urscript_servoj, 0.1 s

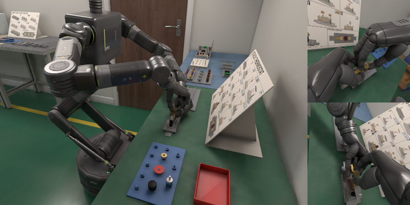R joints 72 62 -68 97 93 -58 -22, 511 -269 67, -1 0 -100, 63 78 0, 15, tips 14 29 124, 24 58 126, 6 59 126, -10 40 66, -21 39 60. L joints 67 -1 -83 61 91 -17 41, 513 -266 34, -32 -82 -47, -93 36 0, 6, tips 15 -32 124, 15 -61 125, 7 -44 65, -10 -42 57, -21 -41 52. Torso joints 253. Base. Camera 628 -962 491, -25 83 -50, 95 30 1
servoj([1.2519, 1.0828, -1.1893, 1.6892, 1.6243, -1.0182, -0.3871]) # right
rq_move(216) # right
set_thumb([0.014, 0.029, 0.124]) # right
set_index([0.024, 0.058, 0.126]) # right
set_middle([0.006, 0.059, 0.126]) # right
set_ring([-0.010, 0.040, 0.066]) # right
set_little([-0.021, 0.039, 0.060]) # right
servoj([1.1636, -0.0227, -1.4524, 1.0585, 1.5852, -0.2900, 0.7226]) # left
rq_move(240) # left
set_thumb([0.015, -0.032, 0.124]) # left
set_index([0.015, -0.061, 0.125]) # left
set_middle([0.007, -0.044, 0.065]) # left
set_ring([-0.010, -0.042, 0.057]) # left
set_little([-0.021, -0.041, 0.052]) # left
set_torso([0.253])
set_base([0.000, 0.000, 0.0000])

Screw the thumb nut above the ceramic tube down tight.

servoj([1.2517, 1.1228, -1.2228, 1.8481, 1.2791, -0.9761, 0.2203]) # right
rq_move(255) # right
set_thumb([0.016, 0.041, 0.122]) # right
set_index([0.023, 0.056, 0.124]) # right
set_middle([0.006, 0.057, 0.124]) # right
set_ring([-0.010, 0.040, 0.063]) # right
set_little([-0.021, 0.039, 0.057]) # right
servoj([1.1624, -0.0233, -1.4488, 1.0561, 1.5911, -0.2938, 0.7141]) # left
rq_move(255) # left
set_thumb([0.015, -0.040, 0.123]) # left
set_index([0.016, -0.056, 0.124]) # left
set_ring([-0.010, -0.043, 0.057]) # left
set_base([0.000, 0.000, -0.0001])
